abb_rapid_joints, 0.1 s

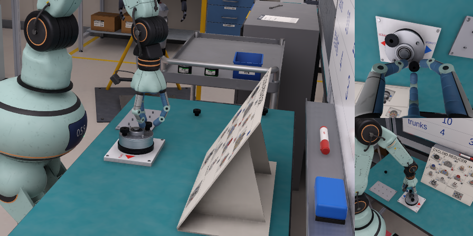R joints 22 11 134 7 27 -98, 299 -127 86, 0 0 -100, 35 94 0, 30, tips 0 -23 146, 20 11 146, -20 11 146. Torso joints 262. Base. Camera 662 -1606 656, -17 92 -34, 98 20 5
MoveAbsJ [21.9,11.2,133.5,7.3,27.2,-97.5], vmax, fine, tool0;
g_MoveTo 29.7;
Set_thumb [0.0,-22.9,146.4];
Set_index [19.6,11.2,146.2];
Set_middle [-20.1,11.3,146.3];
Set_torso [262.0];
Set_base [0.0,0.0,0.0];

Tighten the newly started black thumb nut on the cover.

MoveAbsJ [21.8,11.3,133.4,6.7,27.4,-126.6], vmax, fine, tool0;
g_MoveTo 29.5;
Set_thumb [0.0,-23.0,146.4];
Set_index [19.0,10.5,146.1];
Set_middle [-19.6,11.7,146.2];
Set_base [0.1,0.0,0.0];
